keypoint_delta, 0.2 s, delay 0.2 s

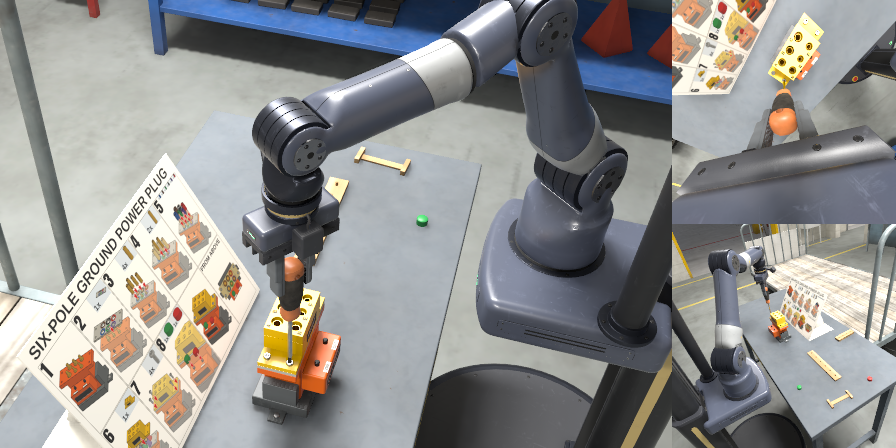R -24 769 733, 0 100 0, 80 0 59, 31. Base. Camera 1893, 3 68 74, 100 -4 0

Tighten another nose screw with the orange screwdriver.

R496507501504499546499499457 B500500500
